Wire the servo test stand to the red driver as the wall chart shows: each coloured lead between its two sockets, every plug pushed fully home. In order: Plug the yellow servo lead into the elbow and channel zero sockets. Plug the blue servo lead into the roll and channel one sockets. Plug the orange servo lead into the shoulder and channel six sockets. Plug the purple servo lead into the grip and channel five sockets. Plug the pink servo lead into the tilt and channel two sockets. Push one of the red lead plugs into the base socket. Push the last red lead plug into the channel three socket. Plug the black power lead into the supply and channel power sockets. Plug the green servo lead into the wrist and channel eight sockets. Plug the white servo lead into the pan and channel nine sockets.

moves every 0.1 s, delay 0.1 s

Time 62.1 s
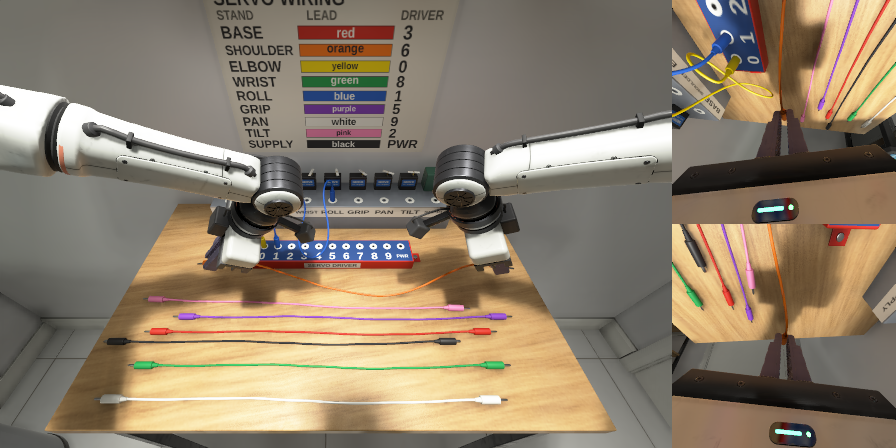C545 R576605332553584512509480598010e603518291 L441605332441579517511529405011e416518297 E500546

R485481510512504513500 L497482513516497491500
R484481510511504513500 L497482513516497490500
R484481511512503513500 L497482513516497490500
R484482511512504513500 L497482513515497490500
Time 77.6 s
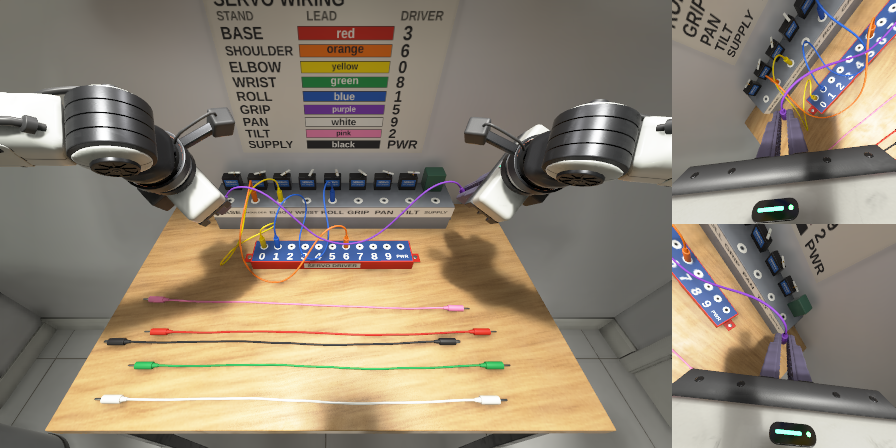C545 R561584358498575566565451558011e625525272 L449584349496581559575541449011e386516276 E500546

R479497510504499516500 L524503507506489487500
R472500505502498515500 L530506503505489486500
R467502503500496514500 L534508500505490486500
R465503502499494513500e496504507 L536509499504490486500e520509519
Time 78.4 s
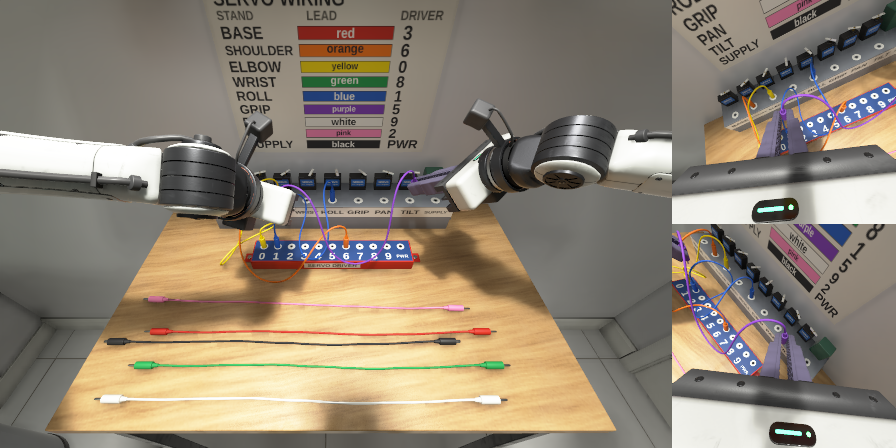C545 R535585362457567561570482569011e622530277 L476590351507572569597510480011e401525291 E500546

R465505514495484506500e479502524 L535513497501497492500
R467507519494485503500 L534516496500498495500
R469510522494487501500 L531519496
R474513520494490500500 L525522498
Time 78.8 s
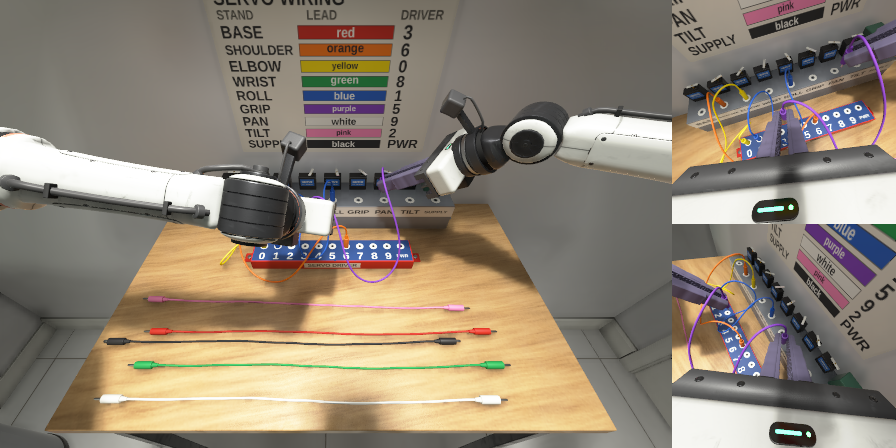C545 R520588369441568543553493584011e611533288 L491596350511571570599500485011e413531298 E500546

R482516516495493500500 L518524500
R490516511497496500500 L510523501e513512505
R495515506498499500500 L505520501
R499511503499500500500 L502514500
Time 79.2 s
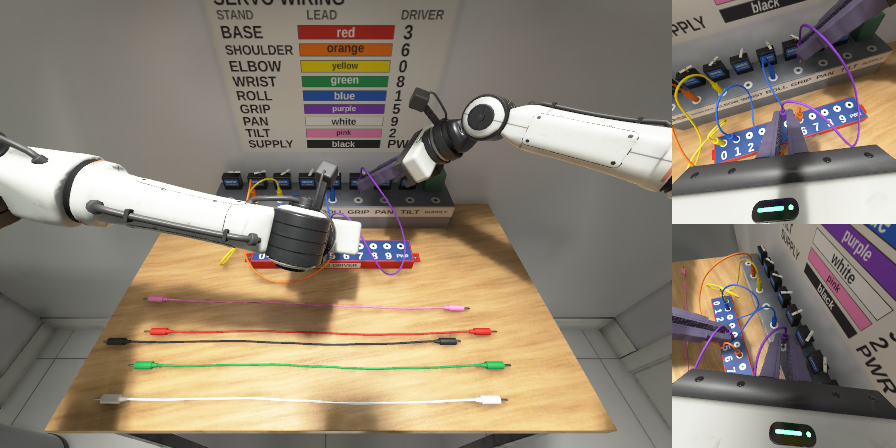C545 R513595375437571532545499589011e601539295 L498606350511571570599501485011e419537300 E500546

R500507502 L500508500
R500503501 L500503500
hold
hold
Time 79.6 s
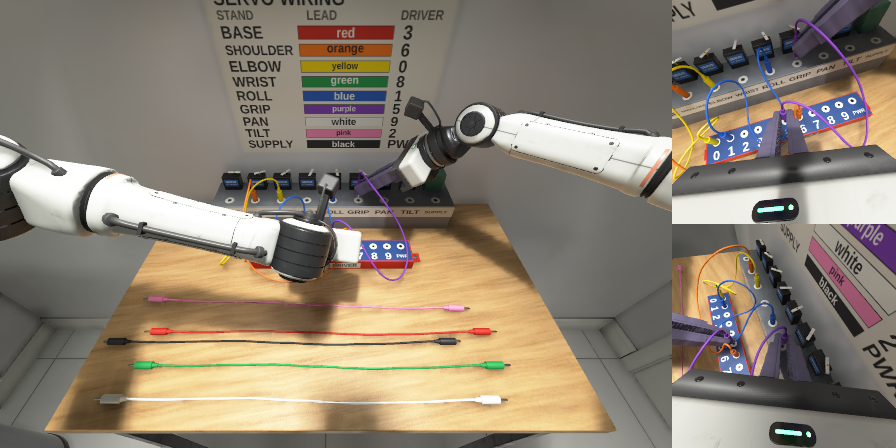C545 R513597376437571532545500589011e601540295 L498609350511571570599500484011e420538300 E500546

hold
L500496501
L500491501
L500487500
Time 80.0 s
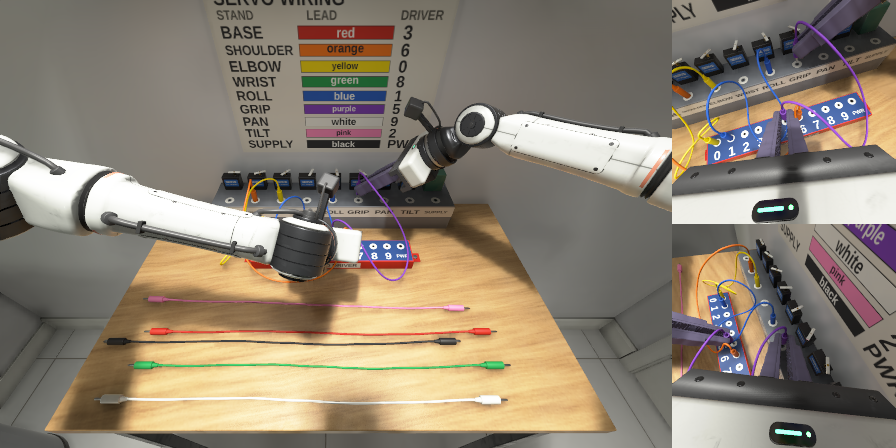C545 R513597376437571532545500589011e601540295 L498607350511571570599500484011e419537300 E500546

L500486500
L500487500
L501490500
L501495500
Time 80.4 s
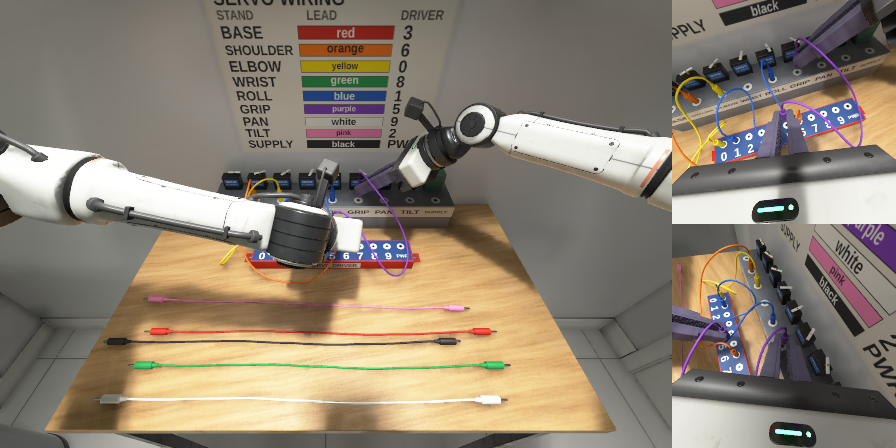C545 R513597376437571532545500589011e601540295 L498602350511571570599500484011e418534300 E500546

L500498500
hold
hold
hold
L495501500e497496499
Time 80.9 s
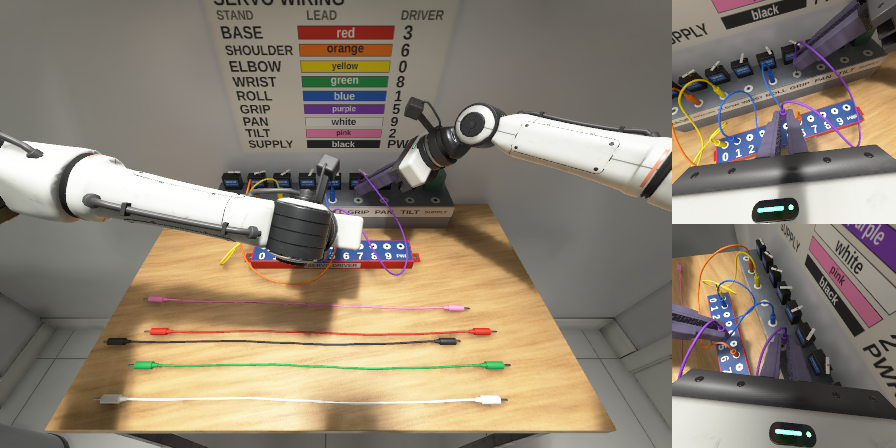C545 R513597376437571532545500589011e601540295 L498601350511571570599500484011e418534300 E500546

L489502500
L487506500
L488512500
L493516500
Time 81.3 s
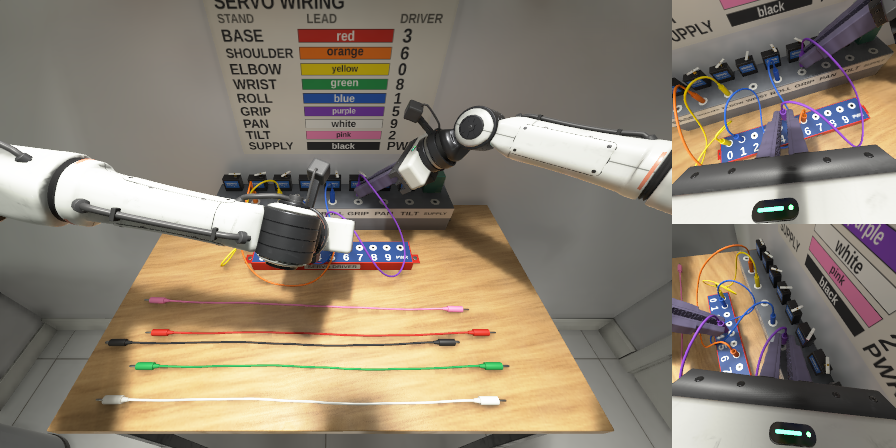C545 R513599376437571532545500589011e601541295 L494605350511571570599500484011e414536298 E500546

L499516500
L506511500
L512505500
L513502500
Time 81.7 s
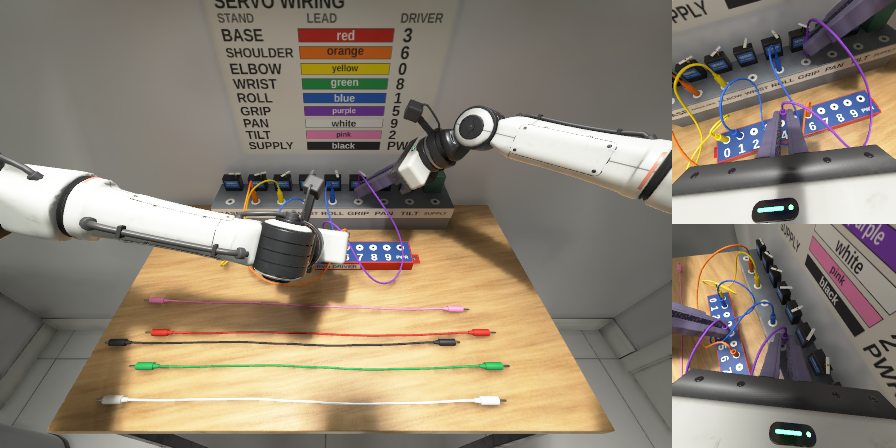C545 R513598376437571532545500589011e601540295 L495610350511571570599500484011e417539299 E500546

L511501499
L506500500
Le502497501
hold
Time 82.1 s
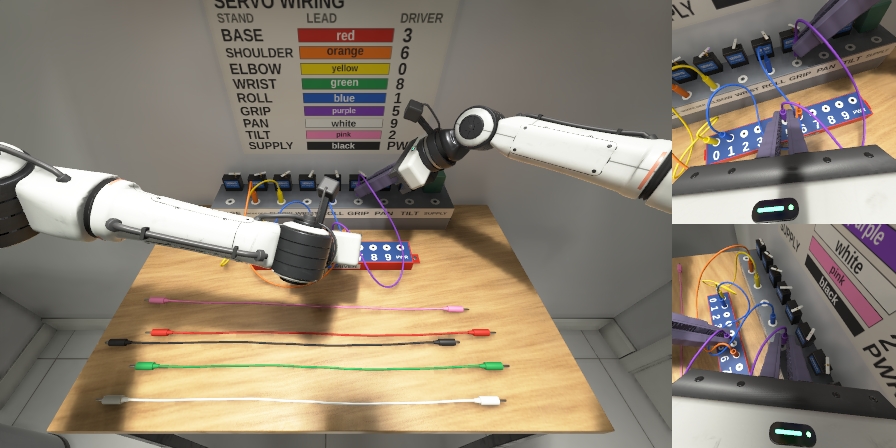C545 R513598376437571532545500589011e601541295 L498610350511571570599500484011e420539300 E500546

hold
hold
hold
hold
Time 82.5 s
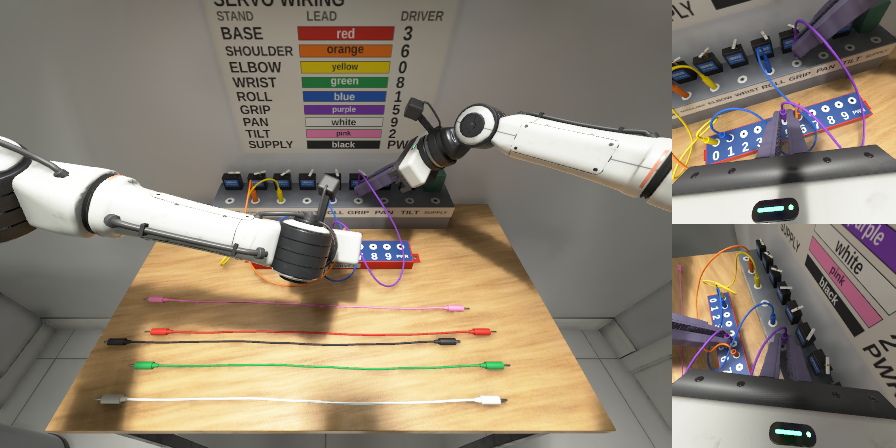C545 R513598376437571532545500589011e601540295 L498610350511571570599500484011e420539300 E500546

hold
R501502500 L500502500
R501504499 L499504500
R500506500 L500506500
